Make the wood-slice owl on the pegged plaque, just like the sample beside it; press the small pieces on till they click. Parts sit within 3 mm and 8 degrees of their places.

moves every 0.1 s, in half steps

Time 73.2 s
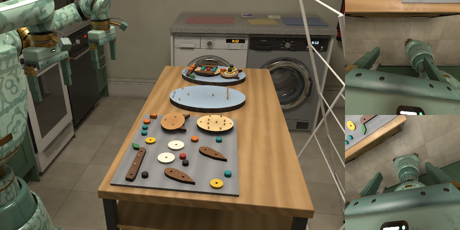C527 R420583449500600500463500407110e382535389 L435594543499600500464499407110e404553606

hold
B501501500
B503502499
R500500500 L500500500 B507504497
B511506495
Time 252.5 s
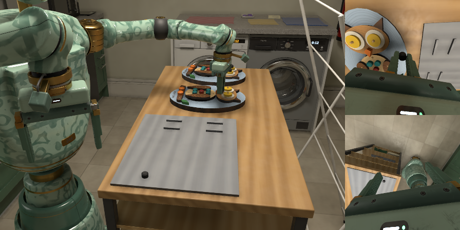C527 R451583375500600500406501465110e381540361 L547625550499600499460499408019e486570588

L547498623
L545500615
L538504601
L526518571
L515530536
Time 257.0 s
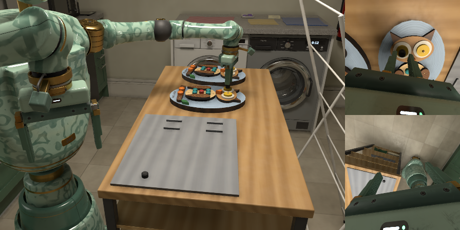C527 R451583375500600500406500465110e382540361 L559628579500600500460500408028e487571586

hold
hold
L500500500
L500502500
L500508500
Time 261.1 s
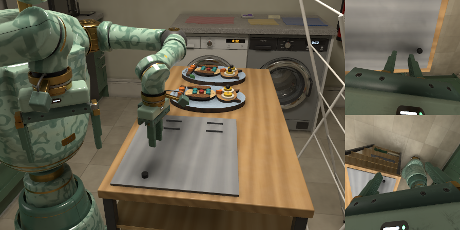C527 R451583375500600500406500465110e382540361 L487625450500600501460501408034e501568523

L450516413
L464530437
L481542466
L494544488
L500528498
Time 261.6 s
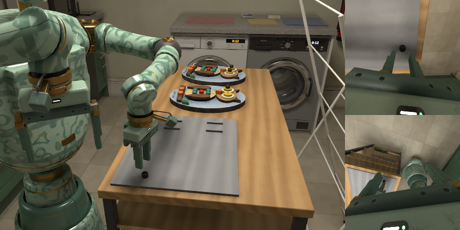C527 R451583375500600500406500465110e382540361 L480634439500600500460500408034e496573508

L500510500
hold
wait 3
L500500502
L500498504
hold
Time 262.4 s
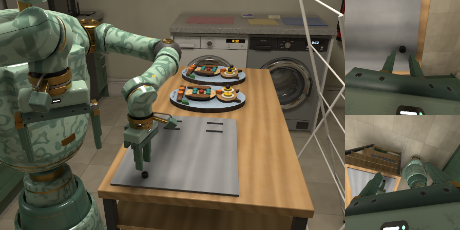C527 R451583375500600500406500465110e382540361 L480635439500600500460500408034e496574509

hold
L500500500
hold
L500510500
L502528498
L502538498
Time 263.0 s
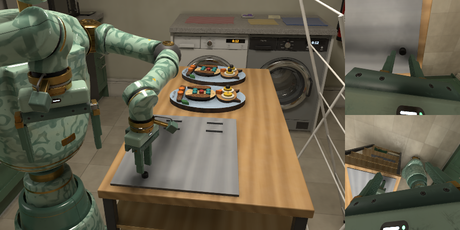C527 R451583375500600500406500465110e382540361 L481639439500600500460500409034e496576508

L502534500
L500524502
L500514502e498518502
L500506500500500498466
hold
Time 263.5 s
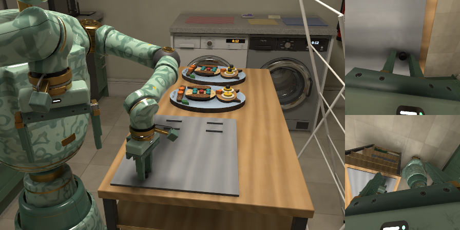C527 R451583375500600500406500465110e382540361 L481644439500600500460500409020e495580508

L498500500500500500500
hold
L500482502
L500452500
L506426514
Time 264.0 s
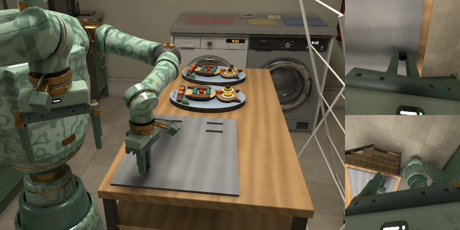C527 R451583375500600500406500465110e382540361 L481637439500600500460500409019e496578509

L521412537
L540428565
L556462593
L567488608502500500500
L571496614e515506618
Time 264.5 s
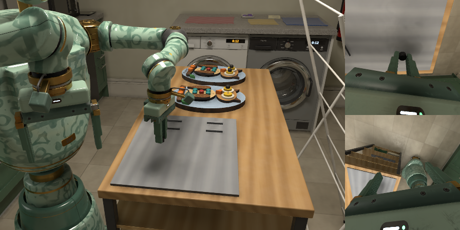C527 R451583375500600500406501465110e382540361 L492625457500600499460500408019e502568528

L571498614
L571500616
L569500616
L569500616
L569500614
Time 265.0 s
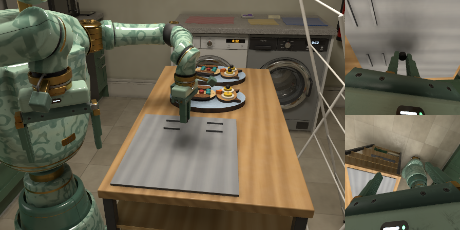C527 R451583375500600500406501465110e382540360 L512625490500600500460499408019e501569558

L569500614
L569500614
L569498614502500498500
L569498614
L567498612
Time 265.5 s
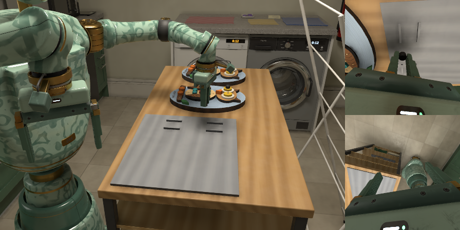C527 R451583375500600500406501465110e382540361 L530625520500600500460500409019e492569579

L567498610
L567498612
L567500612
L567500612
L565498606
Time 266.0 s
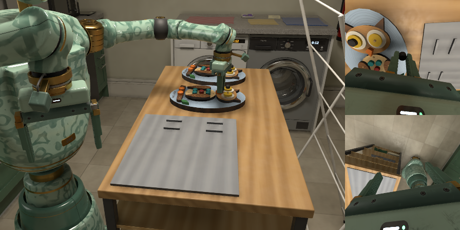C527 R451583375500600500406501465110e382540361 L546624547500600500460500409019e487570587

L560500601
L548510579
L529526547
L512528520
hold
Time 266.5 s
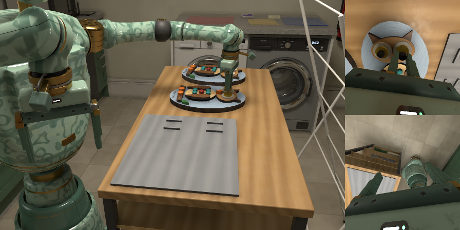C527 R451583375500600500406500465110e382540361 L557629565500600500460500409019e488571585

hold
hold
L500500500
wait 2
L500500500
L500504500
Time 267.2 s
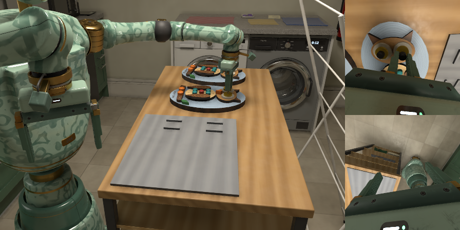C527 R451583375500600500406500465110e382540361 L557629565500600500460500408019e488572585

L500508500
L500510500
L500508500
L498508500
L498508500
